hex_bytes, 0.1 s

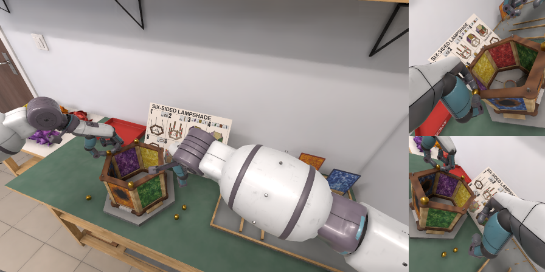R -62 500 422, -2 100 5, -29 -6 96, 18, tips 24 31 134, 26 85 135, 9 54 93. L -355 534 546, 4 100 2, -80 4 -60, 4, tips 24 -40 133, 27 -73 135, 9 -55 79. Base. Camera 723, 3 62 79, 100 -5 0

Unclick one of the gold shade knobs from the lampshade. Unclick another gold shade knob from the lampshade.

9248317E8800800800D8F800800800800800800800800800800800800800800800FFF800800800800800800800800800800800800
